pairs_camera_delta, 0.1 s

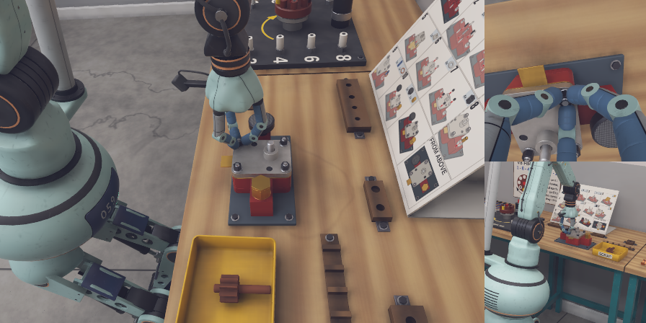R -6 -42 684, 7 69 72, 65 -57 49, 7, tips 0 -12 146, 11 4 146, -9 7 146. Base. Camera 1359, -7 -69 -72

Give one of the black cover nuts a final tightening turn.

position x=+0 y=+0 z=+0 rotation rx=+0.0 ry=+0.1 rz=+0.1 grip=-7 thumb thumb_x=+0 thumb_y=+14 thumb_z=-7 index index_x=-19 index_y=-8 index_z=-12 middle middle_x=+14 middle_y=-14 middle_z=-11 | base forward=+0 left=+0 turn_left=+0.0
